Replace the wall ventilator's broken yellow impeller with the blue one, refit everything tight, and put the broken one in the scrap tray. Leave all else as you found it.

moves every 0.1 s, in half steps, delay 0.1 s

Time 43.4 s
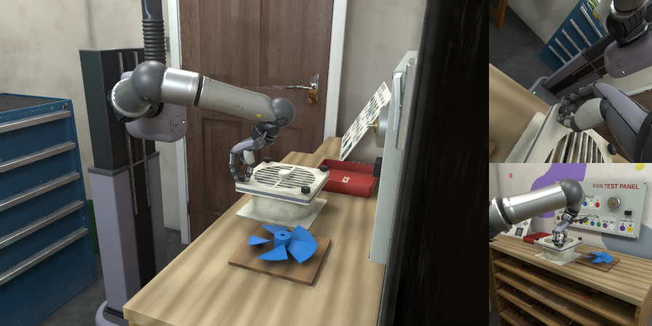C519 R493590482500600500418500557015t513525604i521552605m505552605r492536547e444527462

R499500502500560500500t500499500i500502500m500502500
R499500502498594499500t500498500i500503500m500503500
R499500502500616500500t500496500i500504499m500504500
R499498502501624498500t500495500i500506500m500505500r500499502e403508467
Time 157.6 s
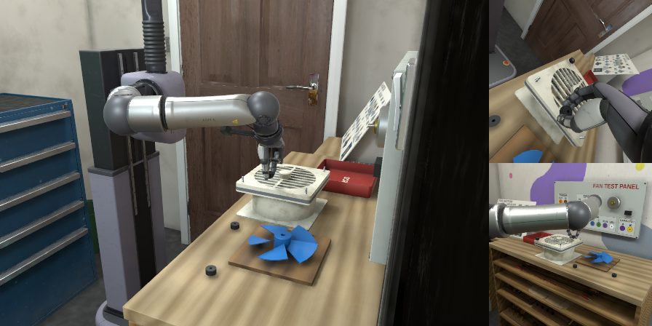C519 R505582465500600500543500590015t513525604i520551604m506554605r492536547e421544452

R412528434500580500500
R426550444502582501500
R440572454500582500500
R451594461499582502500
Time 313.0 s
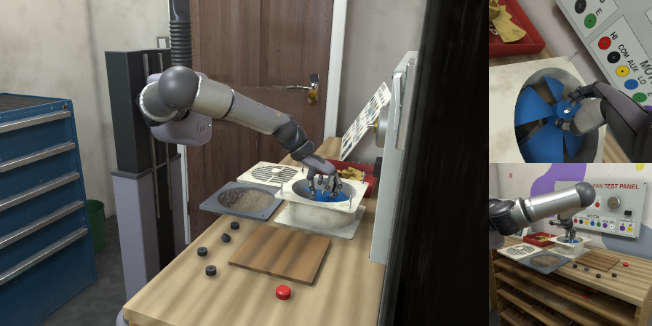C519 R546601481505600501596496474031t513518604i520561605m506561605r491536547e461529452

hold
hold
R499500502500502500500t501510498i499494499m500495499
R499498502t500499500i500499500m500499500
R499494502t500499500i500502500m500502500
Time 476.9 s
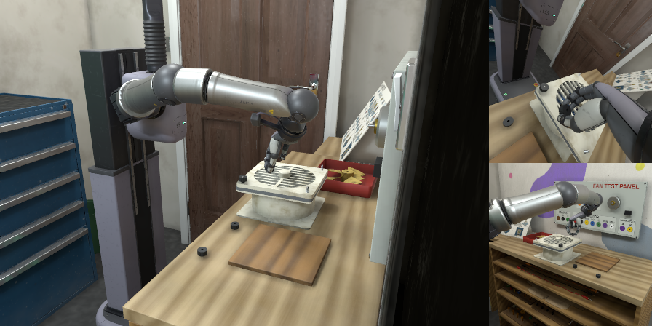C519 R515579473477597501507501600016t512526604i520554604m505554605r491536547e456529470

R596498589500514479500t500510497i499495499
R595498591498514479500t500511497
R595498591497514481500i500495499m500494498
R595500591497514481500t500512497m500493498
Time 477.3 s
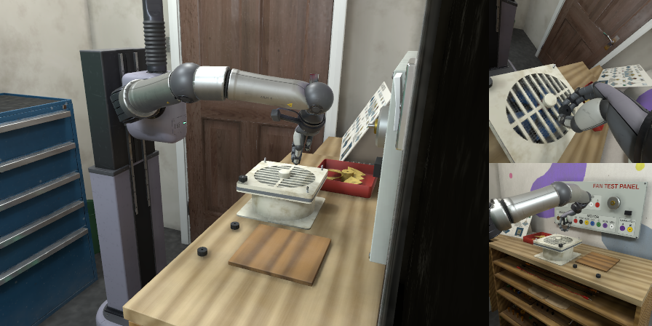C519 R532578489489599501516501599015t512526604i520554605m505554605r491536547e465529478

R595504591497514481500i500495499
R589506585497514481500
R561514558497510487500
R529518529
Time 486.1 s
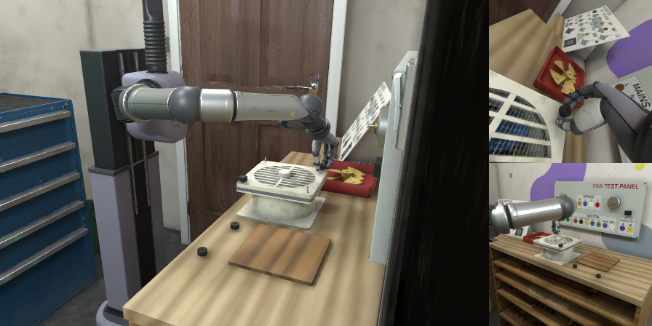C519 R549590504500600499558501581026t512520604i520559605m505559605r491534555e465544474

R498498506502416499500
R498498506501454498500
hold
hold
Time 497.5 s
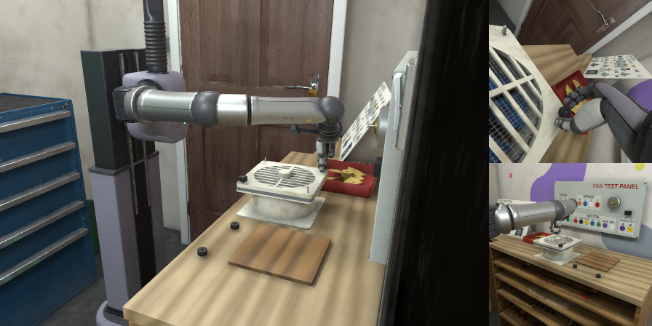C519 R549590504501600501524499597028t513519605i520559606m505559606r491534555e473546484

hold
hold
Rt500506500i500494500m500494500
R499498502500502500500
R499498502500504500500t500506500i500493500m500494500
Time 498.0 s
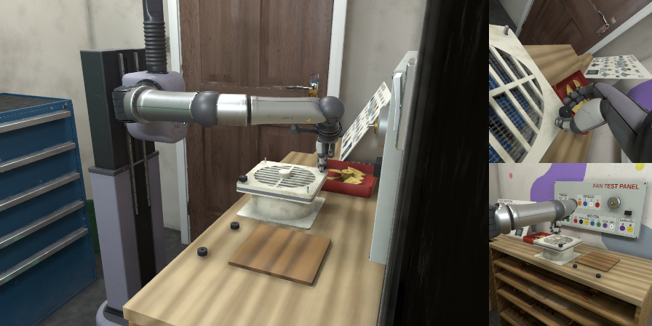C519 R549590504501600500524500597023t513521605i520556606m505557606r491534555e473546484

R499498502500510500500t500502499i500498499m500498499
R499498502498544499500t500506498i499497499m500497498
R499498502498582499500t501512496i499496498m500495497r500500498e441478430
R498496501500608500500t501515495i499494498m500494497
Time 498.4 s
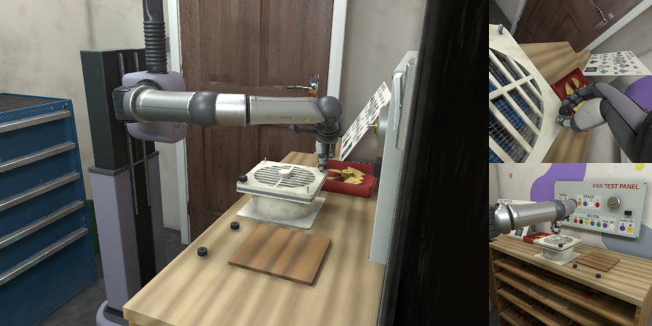C519 R550590504500600499540501592017t513524604i520553605m505553605r491534555e468544477

R497496503502616499500t501514496r500500498
R499496504502614499500i499493498r500500498e458428478
R498496506503608497500r500500498
R498496506502602499500r500500498
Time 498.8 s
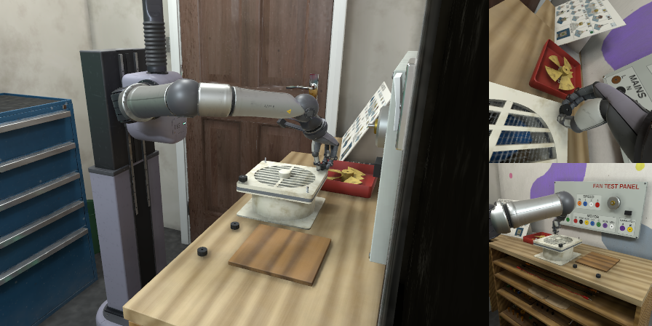C519 R549590504499600499590501545015t512526604i520553605m506553605r491534552e459532472

R498496506502600499500r500500498e508418546
R499496504502608499500
R499496504501616498500t504512497m499493498r500501498
R499496502500624500500e545464583
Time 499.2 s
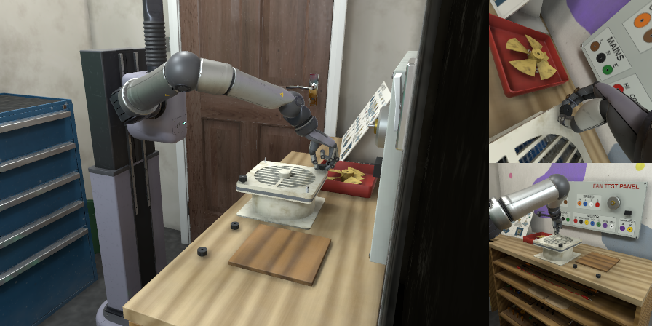C519 R549590504500600500598500482015t511526604i521552605m506554605r491534550e462519482

R501496502498628499500
R501496502498630499500r500501498e560508591
R499496502498630499500
R499496504500630500500
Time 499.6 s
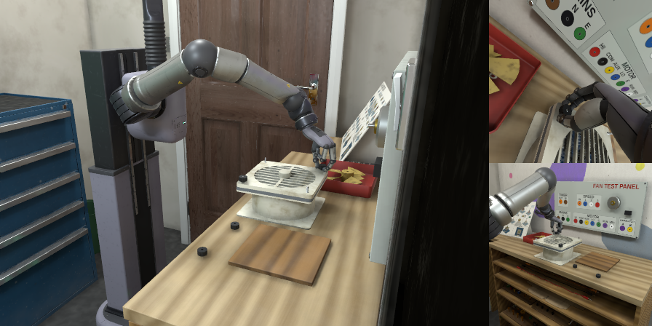C519 R550590504500600500558500418015t513525604i520552605m505552605r491536548e472518497

R499498504500628500500e559570587
R498498506500616500500
R497498503500602500500
R496496505500570500500
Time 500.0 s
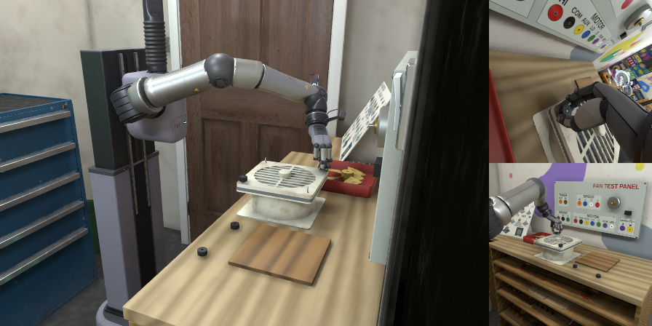C519 R550590504500600500485500401015t513525604i520552605m505552605r491536547e482531512

R496496505500536500500
hold
hold
hold
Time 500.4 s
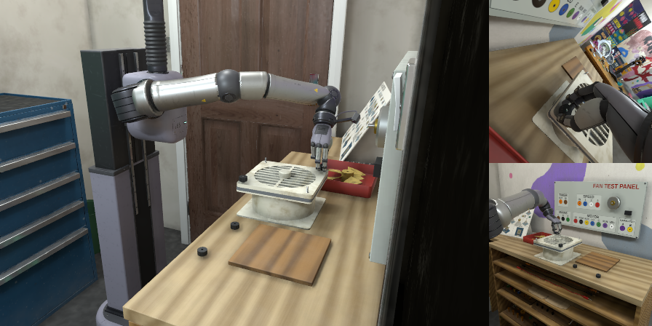C519 R550590504500600500463500407015t513525604i521553605m505553605r491536547e483537516

R497498503500490500500t501511497m500495498
R497498503500476500500t500504499i499497499m500498499
R497498503500446500500t500499500i500501500m500501500
R499496502500418500500t500498500i500502500m500502500e466426437
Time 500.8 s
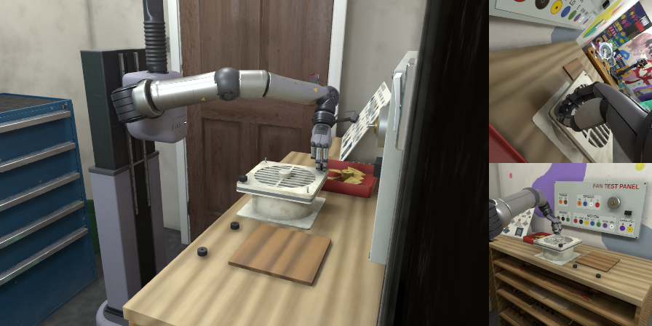C519 R550590504500600500472500404015t514525605i520554605m505553605r491536547e482531513

R498496501500396500500t499496500i500502500m500503500
R498498501502384501500t499496500i500503500m500504500e448434417
R497498503502378501500t499495500i500504500m500504500r500499503
R496500505502376501500t499497500r500499504e442466411
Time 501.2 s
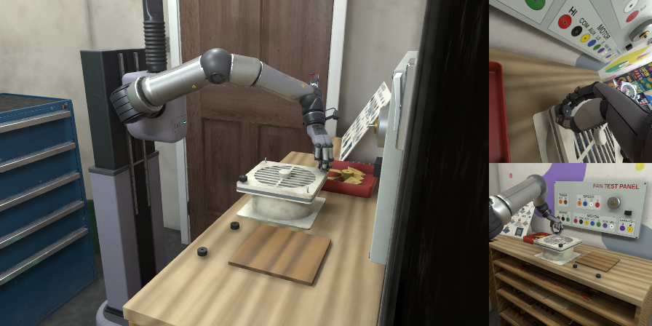C519 R550590504500600500535500406023t513521605i521557605m505557605r491536547e473519499

R496498505500376500500r500499504
R497500503500376500500i499501500r500499505e446506410
R498498501500380500500
R499500502500384500500r500499503
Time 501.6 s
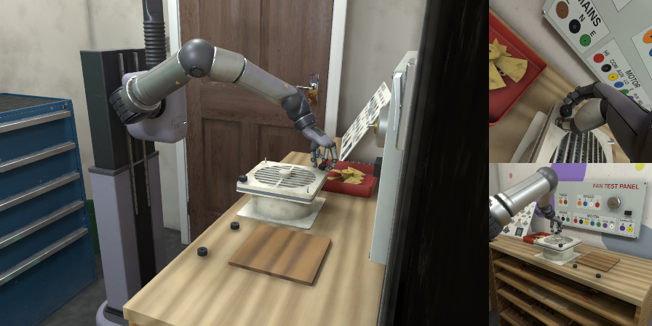C519 R549590504500600500590500457028t513519605i520559605m505559605r491534553e463518483

R499498502501392498500r500500502e470558429
R502498501501400498500
R501498498501402498500
R500498500498402499500
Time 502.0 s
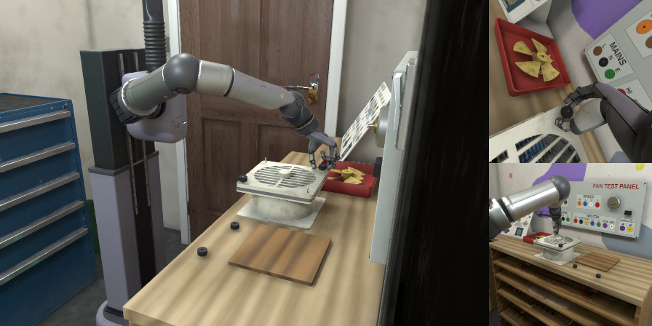C519 R549590504499600500598500521028t513519605i520559605m505559605r491534555e459529473

R500498500498394499500
R499500502498386499500
R499500504501382498500e561570548
R499500504502386499500
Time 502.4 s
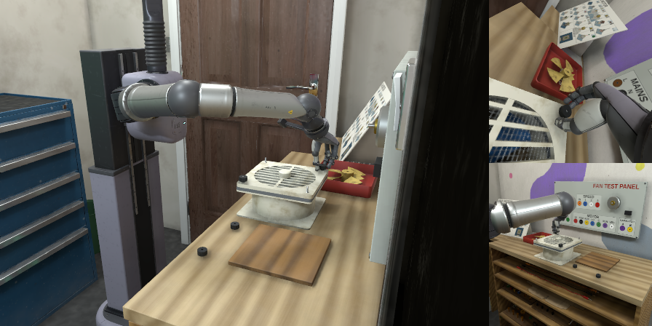C519 R550590504499600499564501577028t513519605i520559605m505559605r491534556e466543475

R496500505502418499500
hold
hold
hold
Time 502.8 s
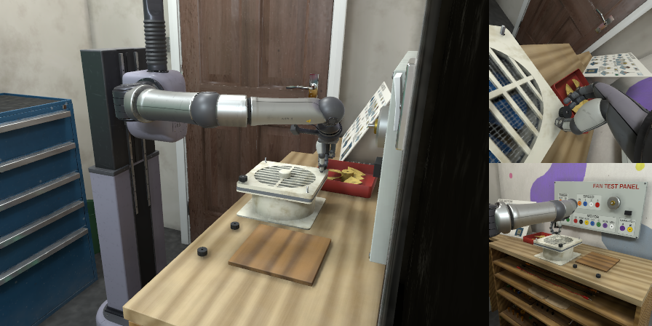C519 R549590505500600501524499597028t513519605i520559605m505559605r491534556e473546484

hold
hold
hold
Rt500506500i500495500m501495500
R500498500500502500500
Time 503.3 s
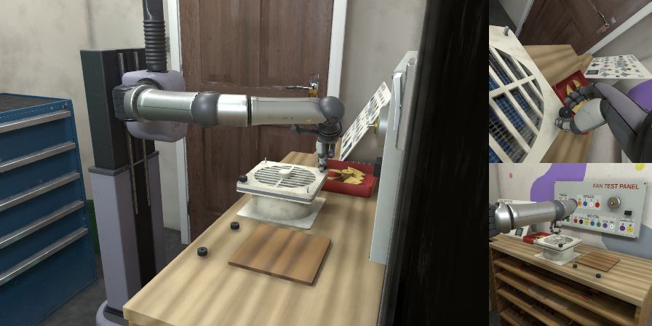C519 R549590504500600500524500597028t513519605i520559605m505559605r491534556e473546484

Ri500495500m500495500
R499498502498510499500t500499500i500494500m500495500
R499498504498544499500t500504499i500498499m500498499
R499498502498582499500t501510497i500497498m500497498r500500498
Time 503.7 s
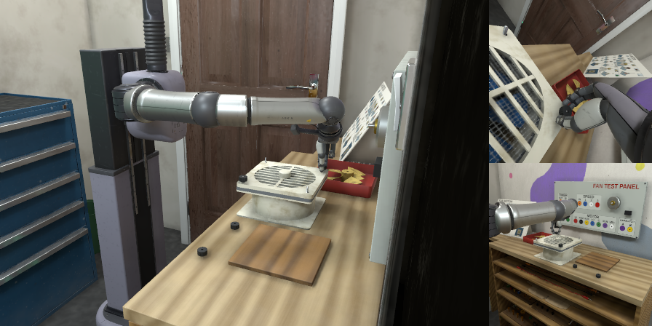C519 R550590504500600500529500596018t513522605i520553606m505553606r491534556e471545481

R498498501500610500500t501514496i499497498m500497497
R497498503502618499500r500500497
R498496506503614497500i499494499m499494498
R498496508503606497500r500500498
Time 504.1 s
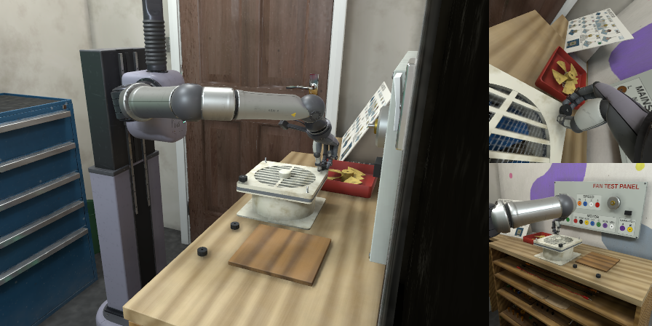C519 R550590504499600498581501559016t512525604i520553605m506554604r491534553e460534472

R498496506502600499500t502511497r500500498
R498498506502600499500t502512497i499494498m500493498r500500498
R499498504502606501500
R499498504500612500500r500500498e532438594
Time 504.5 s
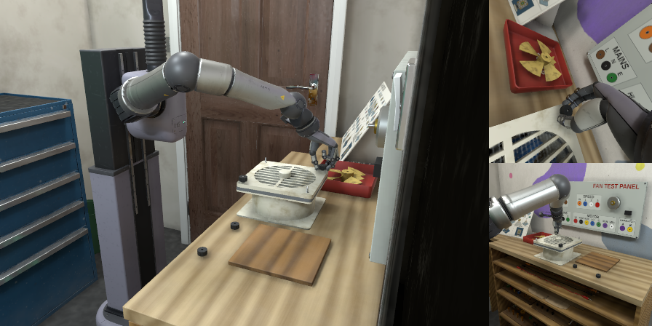C519 R549590504500600500600500500015t512525604i520552605m505554605r491534551e461517481

R499498502500620500500
R499496502499626498500
R499496504498630499500i499493498m500492497r500501498e552508596
R499498504498630499500
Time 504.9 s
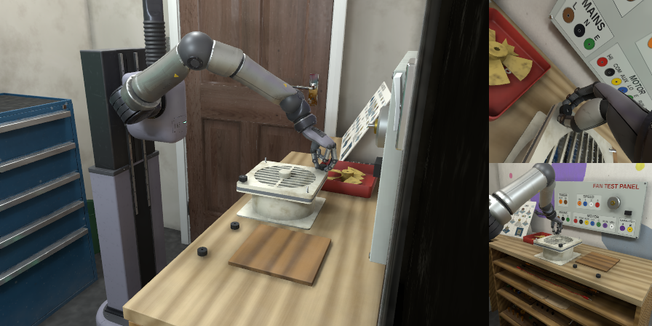C519 R550590504500600500574500433015t513525604i520553605m505553605r491534549e469513499

R499498504500628500500
R497498503500626500500
R496498505500616500500t502513496i499494498m500494497r500501499e552590566
R497498503498604499500
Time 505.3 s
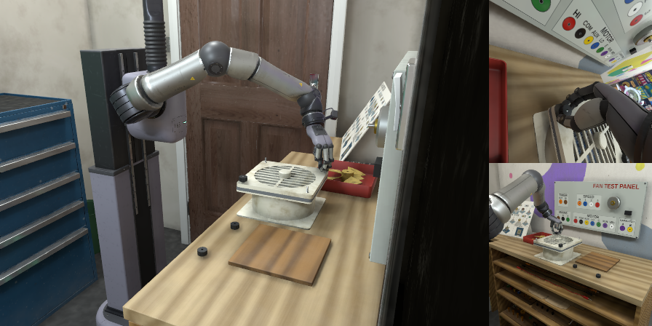C519 R550590504500600500503500400015t513525604i520552605m505553605r491535548e479524513

R496498505500572500500
R496496505500538500500
R497496503
hold
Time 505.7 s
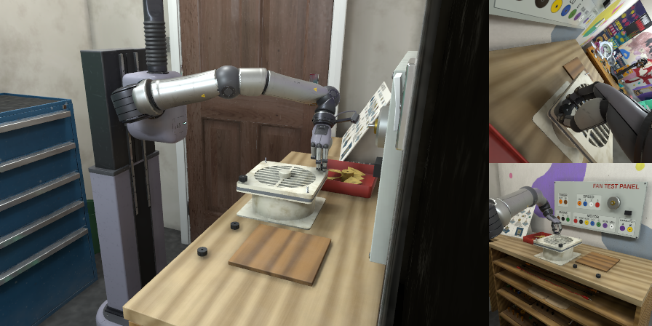C519 R550590504500600500463500407015t513526604i520553605m506553605r491536547e483535518

hold
R498498501500490500500t501510497m499494498
R498498499500476500500t500505499i499497499m500497499
R498496499500444500500t500499500i500501500m500501500
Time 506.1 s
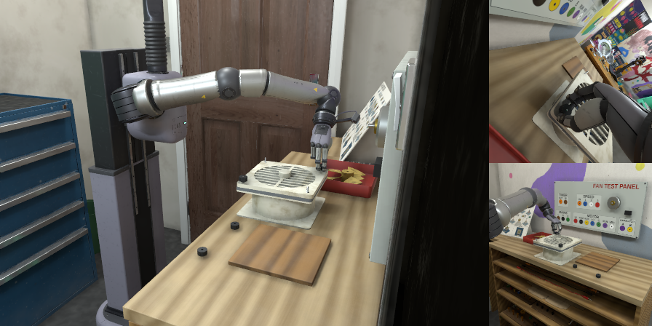C519 R550590504500600500466500406015t514525604i520553605m505553605r491536547e483533517

R500496500500414500500t500498500i500502500m501502500e463412448
R498496501500392500500t500497500i500503500m500503500
R497498503500382500500t499497500i500504500m500504500e445420429
R497498503500376500500
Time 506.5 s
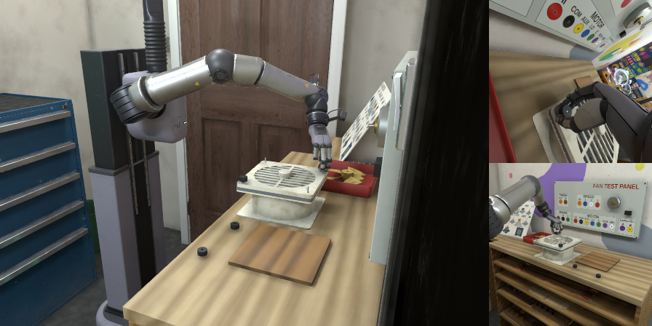C519 R550590504500600500518500402021t514522604i520555605m506555605r491536547e475517508

R497500503500376500500
R497500503502376501500i500501500m500501500r500499503e446478410
R497500503502378501500t499499500i500501500m500501500r500499504
R497498503502382499500r500500505
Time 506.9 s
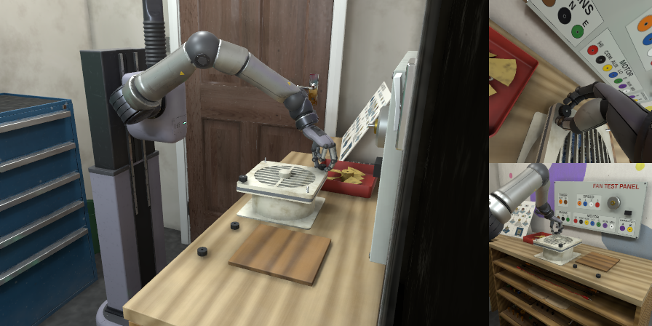C519 R549590504499600500582500442025t513521604i520558605m506558605r491535548e465512492

R499498502501388498500r500499505e462548404
R499498502501396498500r500499504
R500498500499402498500r500499503
R500498500498404499500
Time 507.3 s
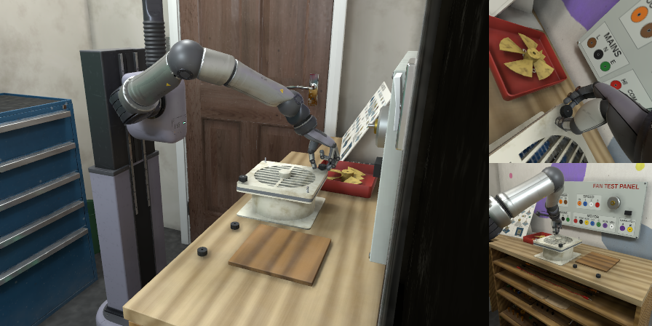C519 R549590505500600500600500507026t513520604i520559605m506559605r491534554e460522477

R500498500498402499500r500500501
R500500500500394500500
R500500500500386500500
R499500502501380498500
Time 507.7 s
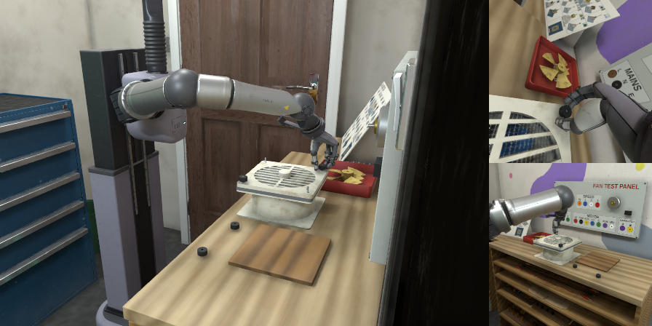C519 R549590504499600500577501563026t513520604i520559605m506559605r491534555e463538473

R499498504501386498500
R496498505502418499500
R496498505501458498500
hold
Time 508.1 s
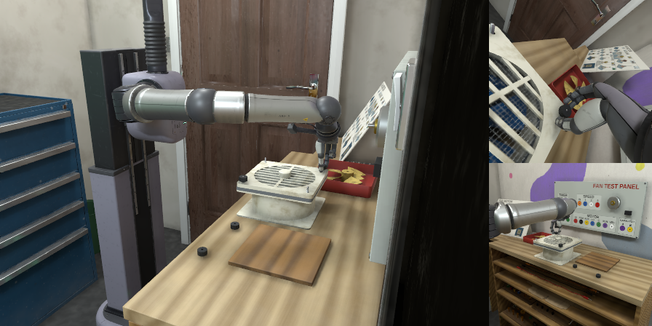C519 R550590504500600501527499596026t513520604i520559605m506559605r491534555e473545484

hold
hold
hold
hold
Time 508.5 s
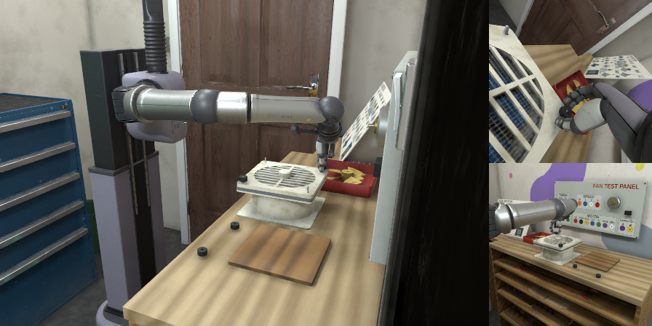C519 R549590504501600500524500597026t513520604i520559605m506559605r491534555e473545484

Rt500505500i500496500m500495500
R499498502500502500500
Rt500505500i500496500
R499498502500510500500t500499500i500496500m500495500e493506488
R499498502500544500500t500499500i500496500
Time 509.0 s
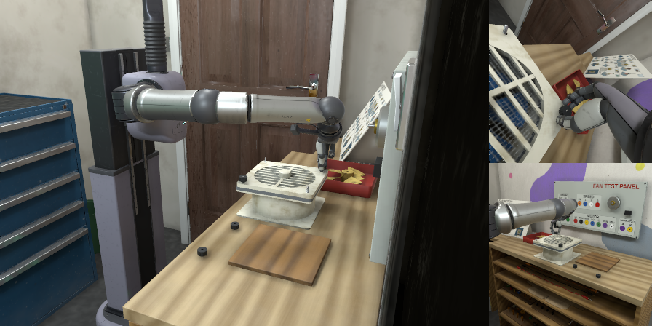C519 R549590504500600500525500597019t513523605i520555605m506554605r491534555e472545483

R499498502498584499500t500503499i499500500m500499500
R498498501500610500500t501510498i499499500m500499499r500500499
R496498501502618499500t501514497i499497499m499497498r500500497
R497498503502614499500t502515496i499494498m499494497e459418484
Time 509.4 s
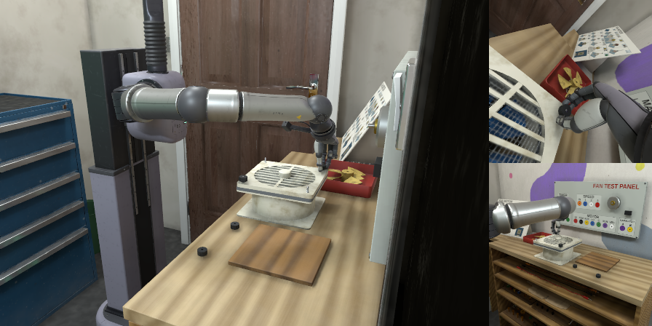C519 R550590504500600499569501572017t512525604i520554605m506553605r491534555e462537473

R498498506502606499500t502513496
R498498506502600499500t503513496i499492497m500492497r500500498
R499498504502600499500i499493498r500500498e512402570
R499498504500604500500r500500498
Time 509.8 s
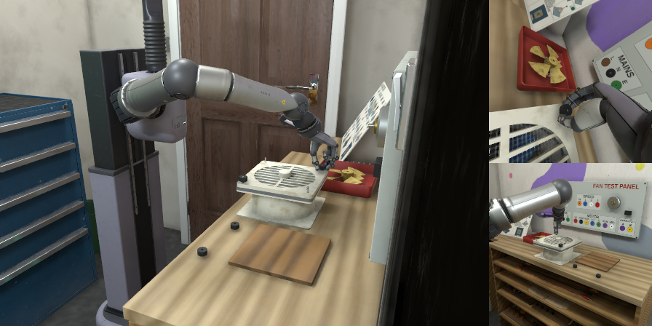C519 R549590504500600500599500515015t511526604i520553605m505553605r491534552e460520478

R499496504500612500500e533434598
R501496502498620499500r500501498
R502496501499626498500
R502496501499630498500e552510596
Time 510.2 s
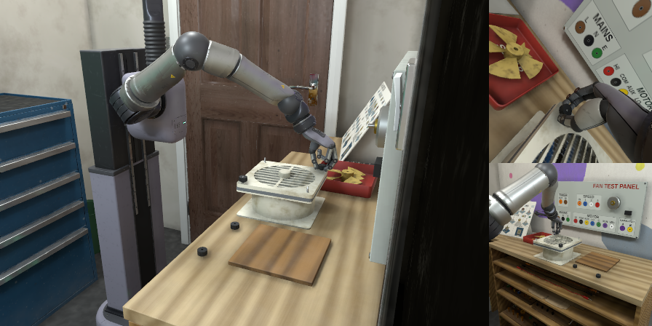C519 R549590504499600500586501449015t512526604i520553605m505552605r491535549e467511496

R502498501499630498500m500494498r500501498
R499498502500630500500
R499498504500628500500
R498498506500618500500e553594563
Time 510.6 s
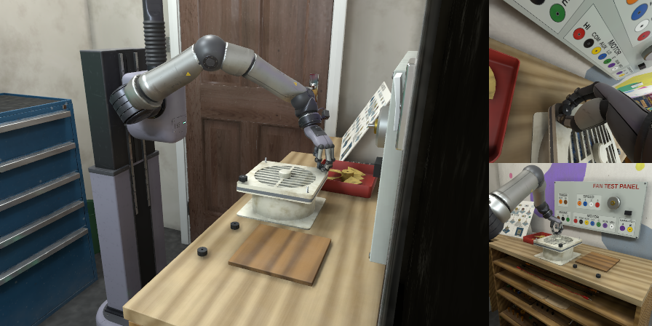C519 R550590504501600500523500403015t512525604i520553605m506552605r491536547e477519511

R498498506500604500500
R496498505500572500500
R496498505500538500500
Rt503513496
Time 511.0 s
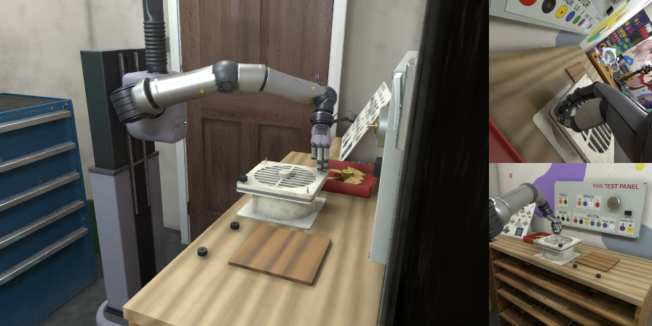C519 R550590504501600500466500406015t512526604i520553605m506553605r491536547e483534518

hold
Rt502513496m499493497
Rt501512497m499494497
R497498503502494501500t500505499i500497499m500497499
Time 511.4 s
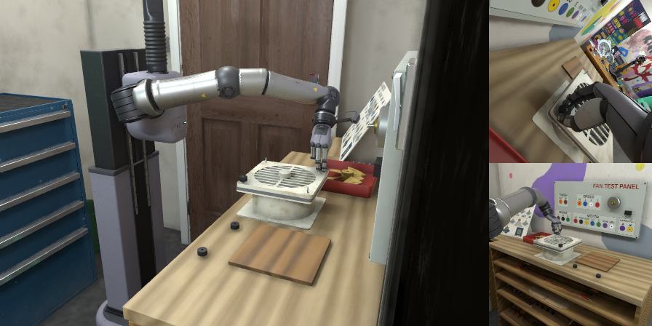C519 R550590504501600500463500407015t513526604i520554605m505552605r491536547e483535519

R497498503502482501500t500499500i500501500m501500500
R499498502500454500500t500498500i500502500m501502500
R499498502500422500500t500497500i500503500m500503500e468416460
R499498502500398500500t500496500i500503500m500504500
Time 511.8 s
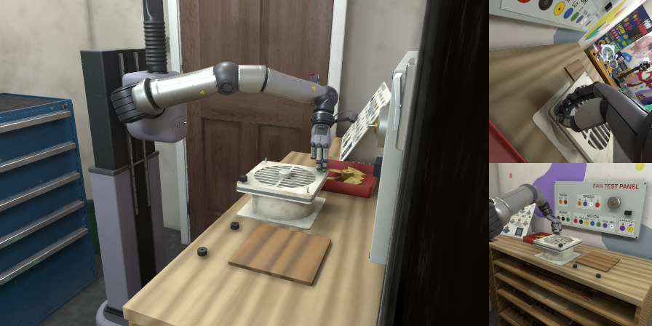C519 R550590504500600500480500402019t514524604i520556605m506554605r491536547e480526515

R499498502500384500500t500496500i500503500m500504500e447414436
R497498503500378500500i500501500m500504500
R497498503500376500500i500501500m500502500r500499504e443450420
R496498505500376500500t499499500r500498505
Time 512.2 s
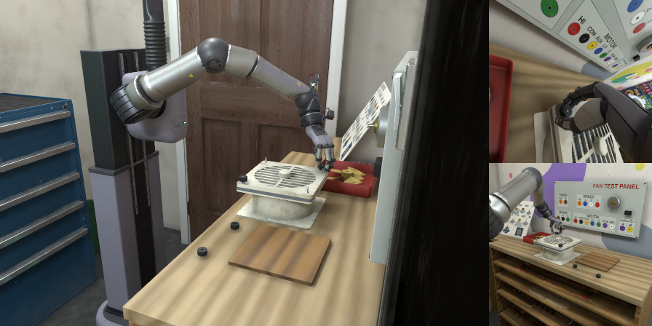C519 R550590504500600500549500413026t513520604i520559605m506559605r491536547e471512503

R496500505500376500500r500498506
R497498503502380501500r500499505e455516400
R498498501502386501500
R500498500500394500500
